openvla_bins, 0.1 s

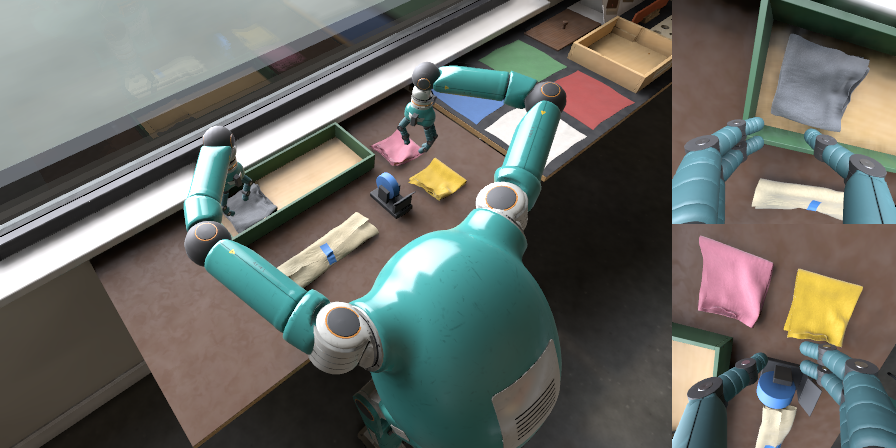R 239 -242 1384, 2 61 79, 84 42 -34, 35, tips 0 -27 146, 12 25 147, -12 25 147. L -279 -59 1296, 1 60 80, 64 -61 46, 44, tips 0 31 146, 12 -30 147, -12 -30 147. Base. Camera 1119, -2 -60 -80

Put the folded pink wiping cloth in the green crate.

130 122 134 127 120 117 67 128 129 128 128 128 128 128 128 128 131 130 122 128 124 122 101 128 129 128 128 127 128 128 127 128 128 128 128
